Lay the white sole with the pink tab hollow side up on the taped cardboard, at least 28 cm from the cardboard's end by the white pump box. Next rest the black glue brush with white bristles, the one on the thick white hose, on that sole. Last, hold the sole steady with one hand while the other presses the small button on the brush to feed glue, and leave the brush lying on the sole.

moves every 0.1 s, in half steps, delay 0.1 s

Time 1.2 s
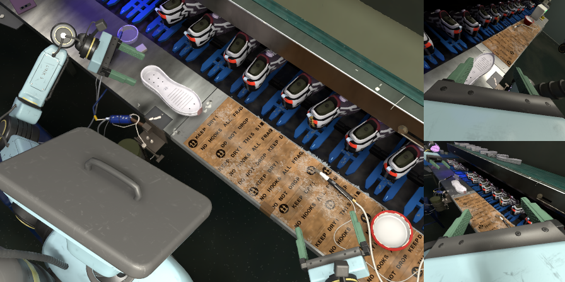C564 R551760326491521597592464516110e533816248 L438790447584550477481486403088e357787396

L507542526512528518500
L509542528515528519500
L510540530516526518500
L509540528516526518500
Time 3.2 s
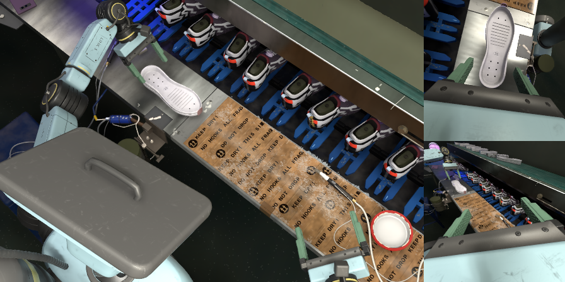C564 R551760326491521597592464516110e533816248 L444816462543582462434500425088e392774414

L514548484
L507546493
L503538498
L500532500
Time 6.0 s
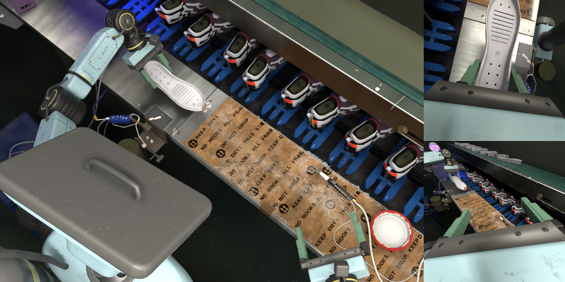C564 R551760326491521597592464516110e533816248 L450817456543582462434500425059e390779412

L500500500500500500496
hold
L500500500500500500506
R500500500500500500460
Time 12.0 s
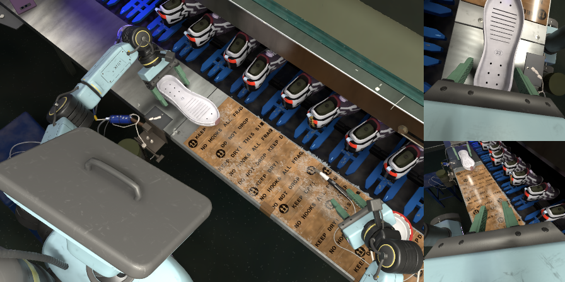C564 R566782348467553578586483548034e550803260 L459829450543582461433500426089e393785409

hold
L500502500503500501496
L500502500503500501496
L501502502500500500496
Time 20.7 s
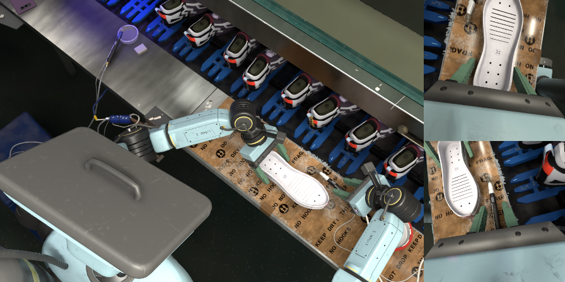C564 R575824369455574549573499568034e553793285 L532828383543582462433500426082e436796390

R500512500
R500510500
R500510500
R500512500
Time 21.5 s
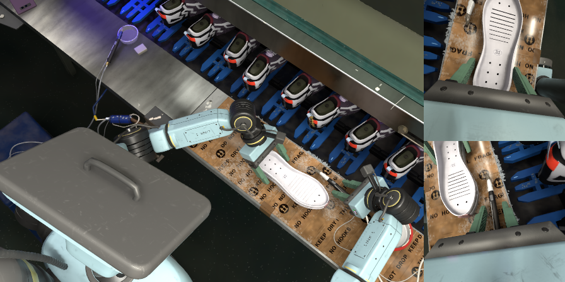C564 R575827369454574549573500568034e552794285 L532828383543582462433500426082e436796390

hold
hold
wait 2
R502498499500500500475
hold
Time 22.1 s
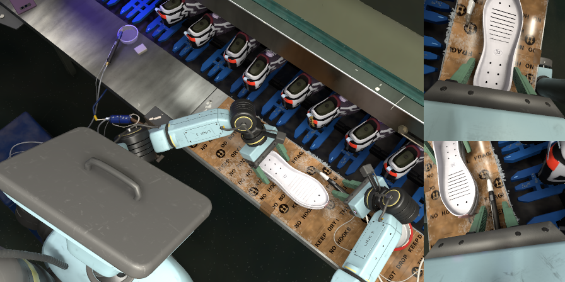C564 R575827369455574549573500568034e552794285 L532828383543582462433500426082e436796390

R500498500
hold
R500498500
R500490500
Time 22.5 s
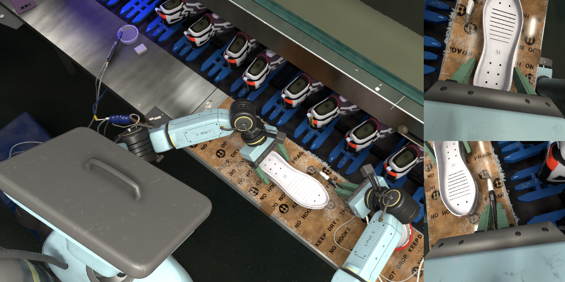C564 R575826369455574549573500568012e552794285 L532828383543582462433500426082e436796390

R500478500500500500496
R500462500
R500452500
R500458500
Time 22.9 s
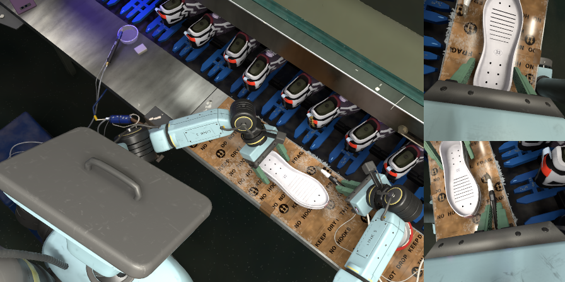C564 R575820369455574549573500568012e553792284 L532828383543582462433500426082e436796390

R500472500
R500486500
hold
hold
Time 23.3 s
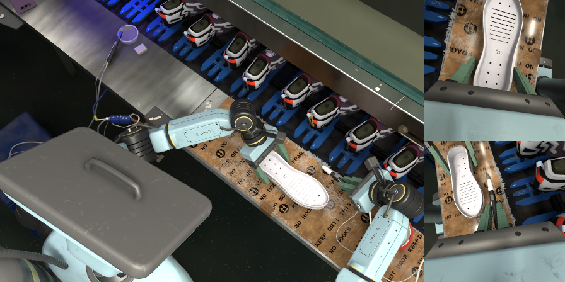C564 R575815369455574549573500568012e555790284 L532828383543582462433500426082e436796390

R489496502500498500500
R476492504
R454488506497494499500
R435484506496492498500
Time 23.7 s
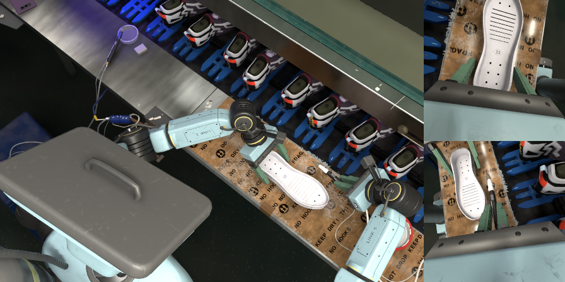C564 R572814370454575548573500569012e554791284 L532828383543582462433500426082e436796390

R417486508496492498500e481526500
R408494509497492499500
R412506512497492499500
R423516510499494498500
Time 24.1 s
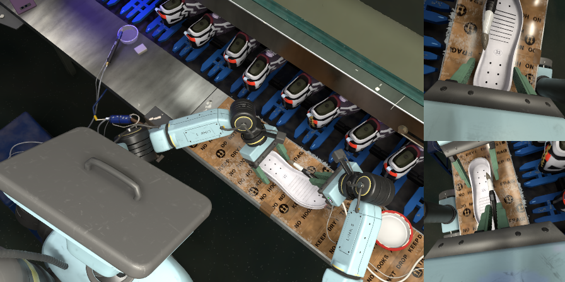C564 R554812372453577544568500573012e551796284 L532828383543582462433500426082e436796390

R447526506500496500500
R471532502
R489532502
R497528499
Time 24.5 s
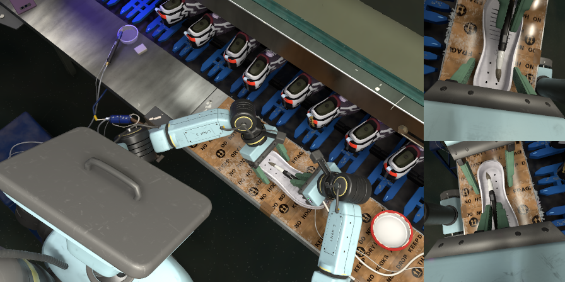C564 R544818373452577542566500575012e547801283 L532828383543582462433500426082e436796390

R500522500
R500516500499500498500
R500508500
hold
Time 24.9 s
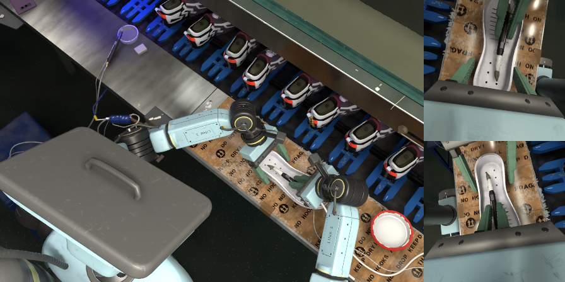C564 R544822373453578542566500575012e546802283 L532828383543582462433500426082e436796390

hold
R500500500500500500510
R500500500500500500509
hold
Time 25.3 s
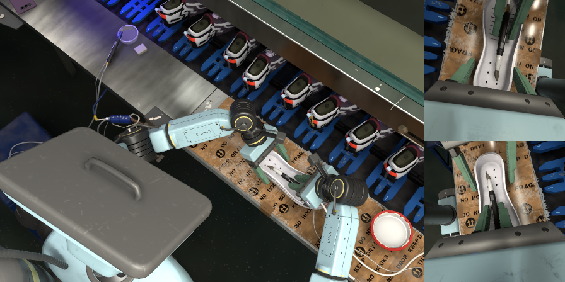C564 R544822373453578542566500575022e546802283 L532828383543582462433500426082e436796390

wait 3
R500494500 L500500500500500500497
R500484500501500502500 L500500500500500500496
R500478500506500506500e497502502 L500500500500500500497
R498476504511500514500
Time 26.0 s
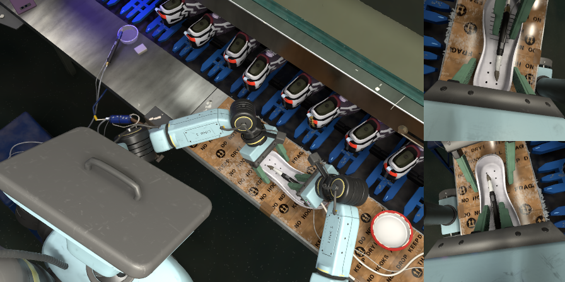C564 R544821373452577542566500575021e546802283 L532828383543582462433500426078e436796390

R494478506516500518500 L500500500500500500497
R496482505517500520500
R495488503515500516500 L500500500500500500497
R497492502510500512500
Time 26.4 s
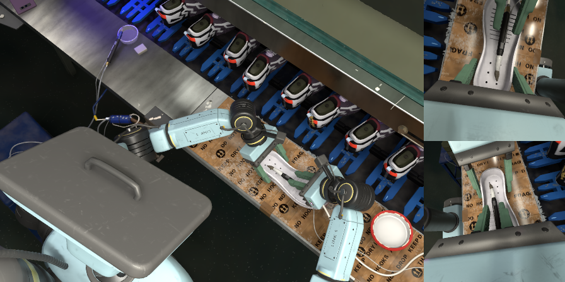C564 R543816374444566550566500575021e545804282 L532828383543582462433500426073e436796390

R498494501505500508500 L500500500500500500497
R500498500502500503500
R500500500 L500500500500500500497
hold
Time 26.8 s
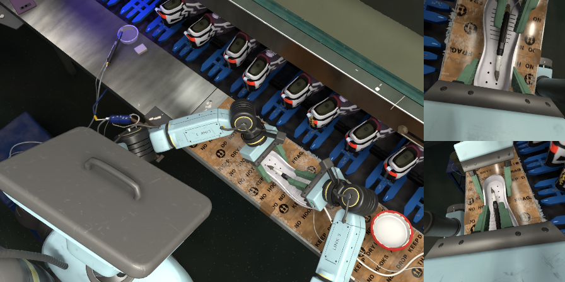C564 R542815374440560553566501575021e544805281 L532828383543582462433500426067e436796390

L500500500500500500497
R497502502500500500479
R491502508
R486502511 L500500500500500500497
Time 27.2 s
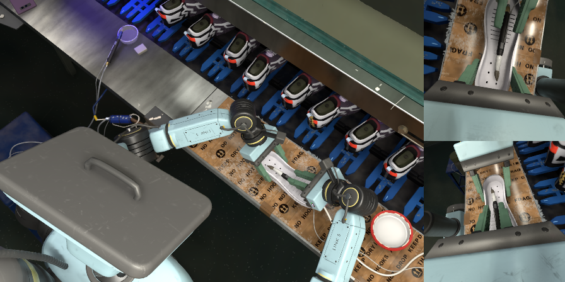C564 R542815374440560553566500575012e543805281 L532828383543582461433500426064e436796390

R485502514500498500500
R485506514
R488510510
R493514504
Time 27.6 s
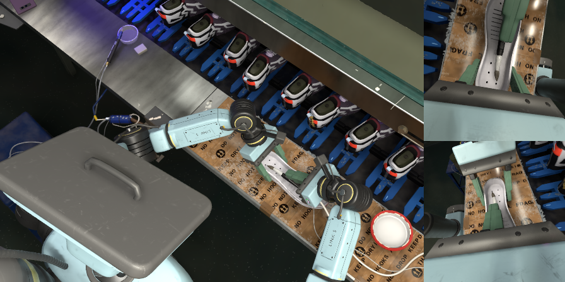C564 R539816377439560552566500576000e542805283 L532828383543582461433500426062e436796390

R498518501
R500520500
R502518499
R502516499
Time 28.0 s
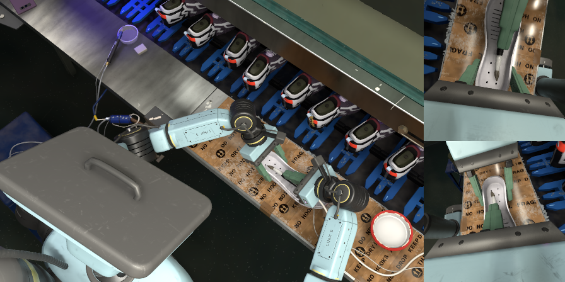C564 R538819378439560552566500576000e541806283 L532828383543582461433500426062e436796390

R501522497
R501524497
hold
hold
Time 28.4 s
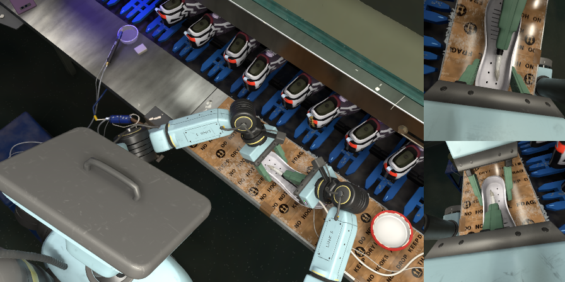C564 R539820378439558554566499576000e541807283 L532828383543582461433500426062e436796390

hold
hold
R500510496
R498496497
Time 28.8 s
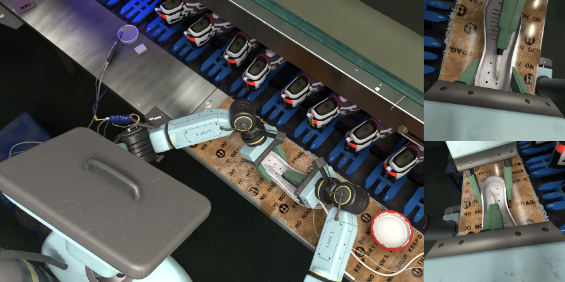C564 R539820378439558554566499575000e541807283 L532828383543582461433500426064e436796390

R499470498e505494508
R501442494499500498540e510488508 L500500500500500500523
R506436480499500498540e517486496
R510440465500500500540
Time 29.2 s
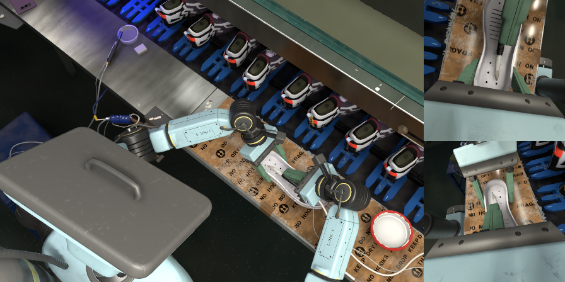C564 R538813377439560553566500575006e542806284 L532828383543582461433500426073e436796390

R512446456500500500539
R513450454
R509460463 L500492500
R507474474 L500480500
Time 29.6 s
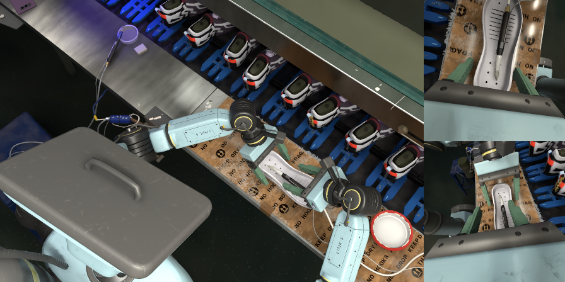C564 R541801368440560553566500575060e547803279 L532828383543582461433500426089e436796390

R504488488 L498462501
L492446503
L473436503
L456436505
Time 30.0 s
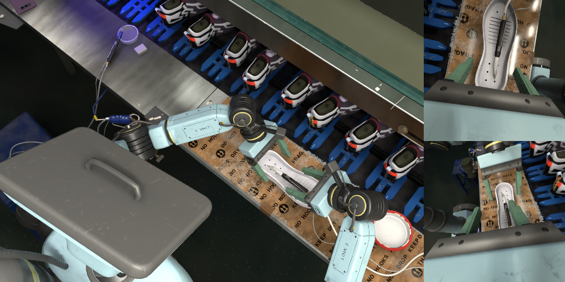C564 R542798365440560553566500575060e548802276 L531820383543582461433500426089e436794392

L449442507
L454456506
R500500500 L467472505
L481482503
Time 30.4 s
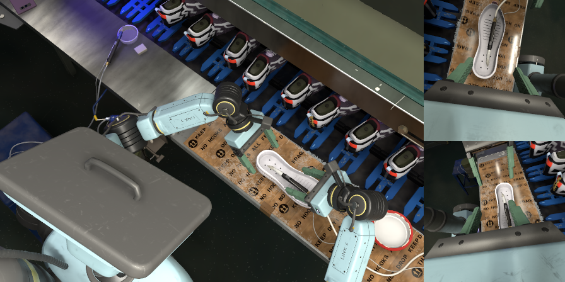C564 R542798365440560553566500575060e548802277 L522808384543582462433500426089e429792398

L491492501
Le502504496
L500500500
hold
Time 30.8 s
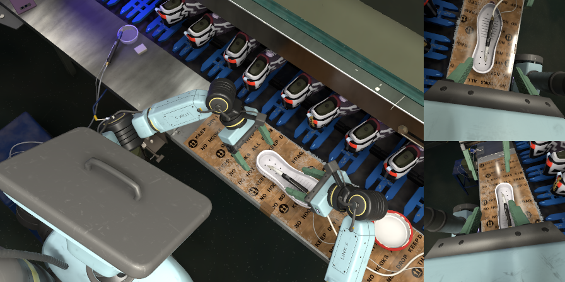C564 R542798365440560553566500575060e548802277 L519805385543582462433500426089e428792399

hold
hold
hold
hold
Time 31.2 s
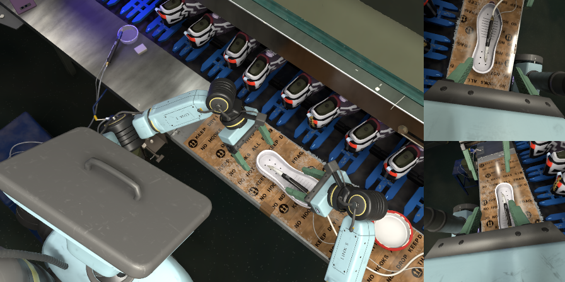C564 R542798365440560553566500575060e548802277 L519805385543582461433500426089e428792398

hold
hold
hold
hold
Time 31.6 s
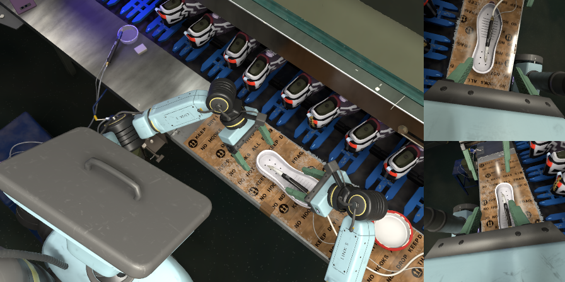C564 R542798365440560553566500575060e548802277 L519805385543582461433500426089e428792398

done
